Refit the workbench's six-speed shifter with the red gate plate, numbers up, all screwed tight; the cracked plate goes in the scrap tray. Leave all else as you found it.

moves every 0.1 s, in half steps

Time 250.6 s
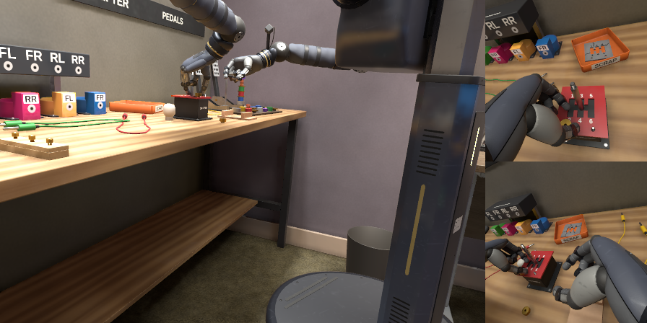C513 R489500557467558425408500540017t515524625i515569626m506543574r490541566l479539559e607476587 L462513523499594534600500505014t518474625i516435625m506456574r490460566l479461560e456450437

L502500462
R501500498 L492500460t495497499
L503500471t492494499
L518500492t493491498
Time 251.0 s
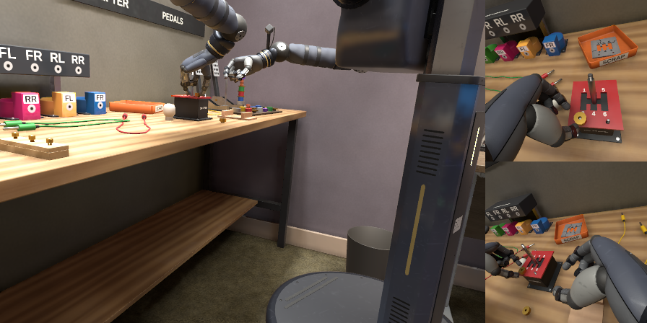C513 R489500557467558425408500540017t515524625i515569626m506543574r490541566l479539559e607476587 L463513517498594534600500505013t514473625i515434625m506456574r490460566l479461560e456450431

R498500499 L520502516t498496499
L511500528500498500500t501500500e500494534
R503500503 L505500521500484500500
L502502507500468500500
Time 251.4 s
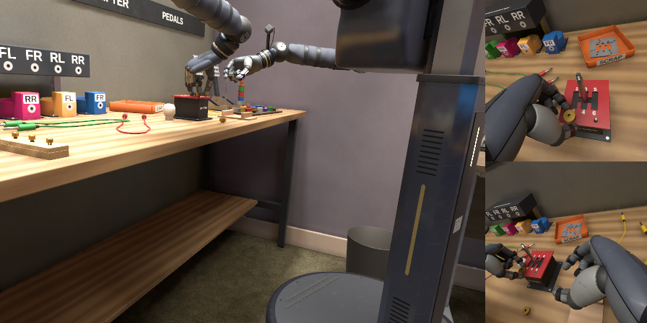C513 R489500557467557425408500540017t515524625i515569626m506543574r490541566l479539559e607476587 L465513522497594534599500510011t514472624i515434625m506456574r490460566l479461560e456450438

L503502499500462500500t501501500
L503502499500462500500
L504500501500462500500
L504500501500462500500
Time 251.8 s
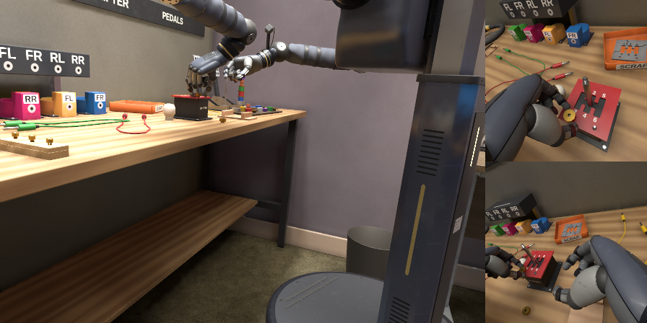C513 R489500557467558425408500540017t515524625i515569626m506543574r490541566l479539559e607476587 L465513522486594531591500542012t515472624i515434625m506456574r490460566l479461560e457454448

L502500501500462500500e511510543
L501500503500464500500
L502500501499478502500
R500500500
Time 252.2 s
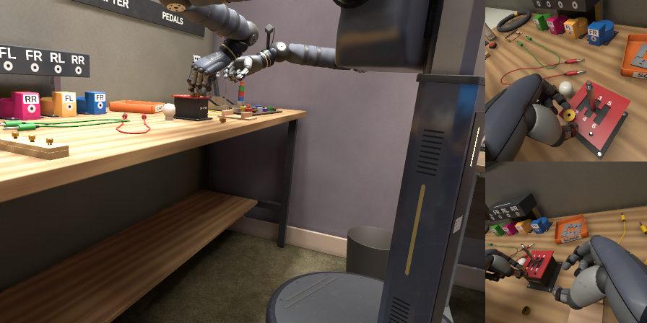C513 R489500557467558425408500540017t515524625i515569626m506543574r490541566l479539559e607476587 L465513522479594527580500560012t515473624i515434625m506456574r490460566l479461560e459456455

hold
hold
hold
Lt500496500i500504500
hold
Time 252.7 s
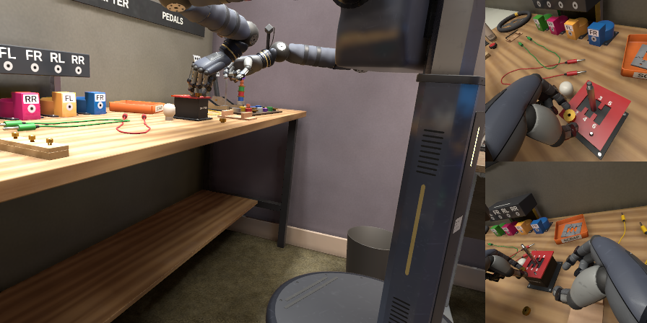C513 R489500557467558425408500540017t515524625i515569626m506543574r490541566l479539559e607476587 L465513522479594527580500560011t515472624i515434625m506456574r490460566l479461560e459456456

Lt500496500i500505500
Lt500496500i500501500
Lt501494498i501508498
Lt502479493i503521492m500500498r500500498l500500498
Lt504467485i506533483m500500497r500500497l501500497
Lt504465483i507536481m500500497
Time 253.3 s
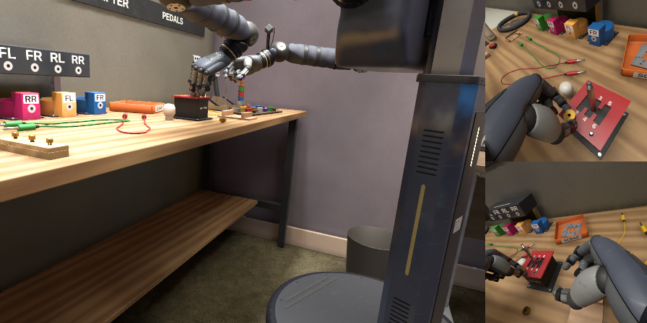C513 R489500557467558425408500540017t515524625i515569626m506543574r490541566l479539559e607476587 L465513522479594527580500560005t515468624i515439625m506456573r490460565l478461559e459456455

Lt504464482m500500497r500500497l501499497
Li507535481m500500497r500500497
Lm500500497l500500498
Lm500500497r500500497l500500498
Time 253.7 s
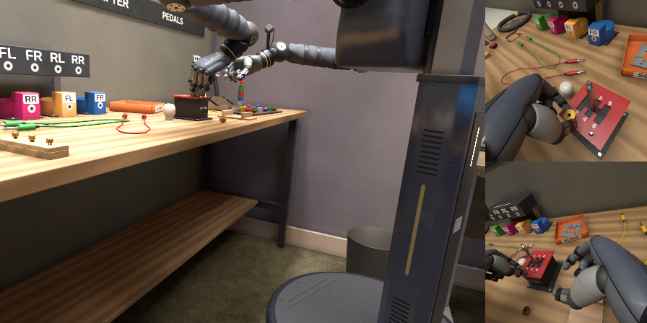C513 R489500557467558425408500540017t515524625i515569626m506543574r490541566l479539559e607476587 L465513522479594527580500560004t516467624i516439625m506456569r490460561l479460555e459456456

L500500500500502500500
L498500499501516498500m500500497r500499497l500499498
L496500499501532498500
L497500497500538500500
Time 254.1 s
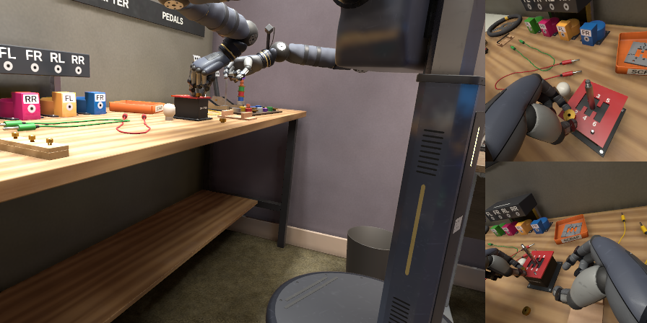C513 R489500557467558425408500540017t515524625i515569626m506543574r490541566l479539559e607476587 L465513522483594530587500550004t516467624i516439625m506456565r490459558l478459553e458455452

L497500497500540500500m500499497r500499499l500499498e490484458
L496500499500540500500
L498498499500536500500
L497498501500522500500t501464482r499499499
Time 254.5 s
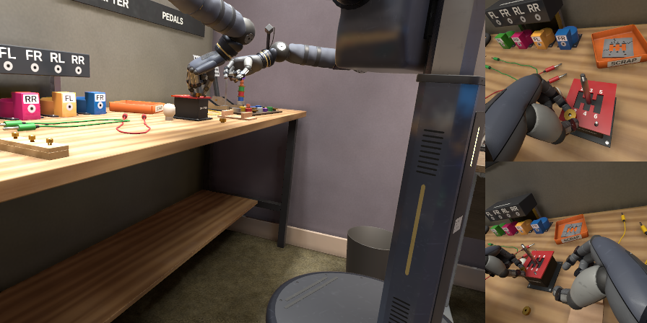C513 R489500557467557425408500540017t515524625i515569626m506543574r490541566l479539559e607476587 L465513521491594533597500526005t518467624i516439625m507455563r490458557l478458551e456452443

hold
hold
L499500502500516500500
L497500501500534500500e496486460
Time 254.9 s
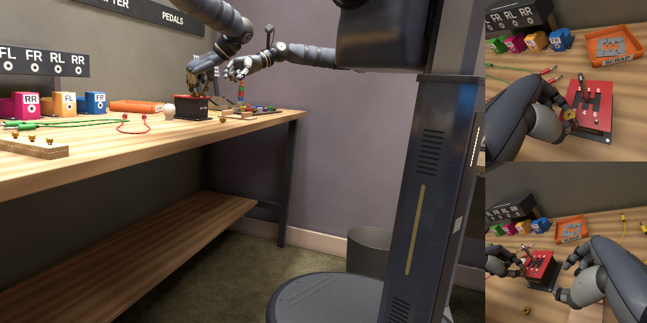C513 R489500557467558425408500540017t515524625i515569626m506543574r490541566l479539559e607476587 L465514521495594533599500515005t518467624i516439625m507455563r490458556l478458551e456452440

L497498501501540498500
L497498501503536499500t499464482r500499500
L499498502502522501500
hold
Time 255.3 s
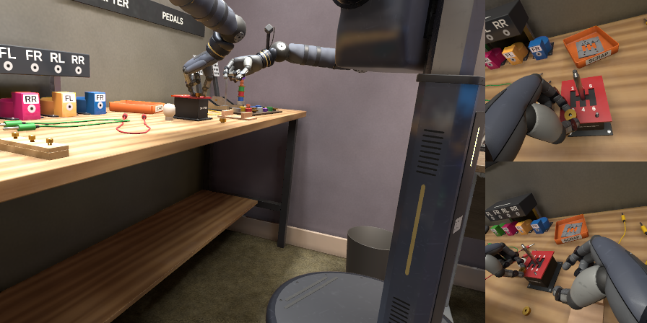C513 R489500557467558425408500540017t515524625i515569626m506543574r490541566l479539559e607476587 L465513521503594534600500491005t520467624i516439625m507455563r490457556l478458551e456450431

hold
hold
L499498502501518498500t498464482
L497500501501534498500
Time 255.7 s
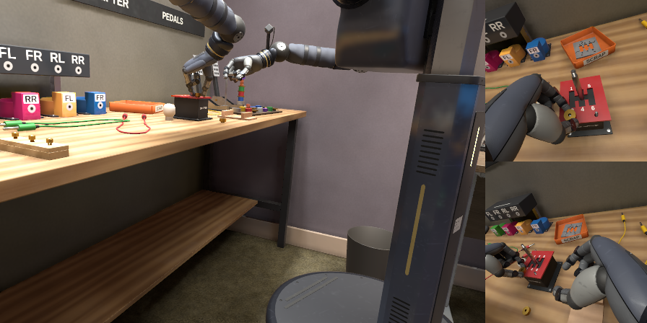C513 R489500557467558425408500540017t515524625i515569626m506543574r490541566l479539559e607476587 L465513521505594534599500485005t518467624i516439625m507455563r490457556l478458551e456450429

L497498501500540500500
L499498502500536500500
L499498502500522500500
hold
